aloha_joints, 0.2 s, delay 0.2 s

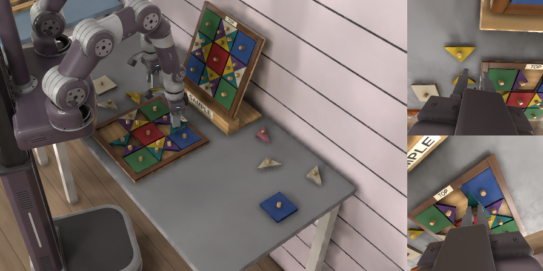R joints -20 43 28 93 -2 15 25, 415 -61 80, 0 -1 -100, -5 -100 1, 13. L joints 0 29 50 86 3 15 7, 399 188 78, -1 -2 -100, 18 -98 1, 32. Torso joints 820. Base. Camera 29 -1441 1389, 24 68 -69, 95 -33 1
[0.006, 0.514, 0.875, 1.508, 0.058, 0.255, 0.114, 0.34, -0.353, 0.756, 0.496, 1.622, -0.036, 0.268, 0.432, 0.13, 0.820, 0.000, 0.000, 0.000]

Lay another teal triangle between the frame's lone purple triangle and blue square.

[0.123, 0.628, 0.845, 1.405, -0.009, 0.269, 0.035, 0.34, -0.439, 0.843, 0.484, 1.536, -0.012, 0.273, 0.600, 0.00, 0.820, 0.000, 0.000, 0.000]
